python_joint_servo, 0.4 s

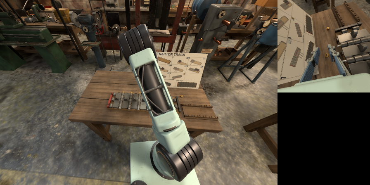R joints -27 46 -25 94 -30 60 125, 525 -107 92, -11 -70 -70, -99 15 0, 34. Torso joints 359. Base. Camera -3 129 640, 64 -5 -77, -8 -100 0
arm.servo_j([-0.477, 0.797, -0.434, 1.649, -0.518, 1.056, 2.176])
arm.gripper.move(0.034)
torso.move(0.359)
base.move(0.000, 0.000, 0.000)

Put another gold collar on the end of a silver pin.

arm.servo_j([-0.504, 0.853, -0.448, 1.628, -0.534, 1.070, 2.219])
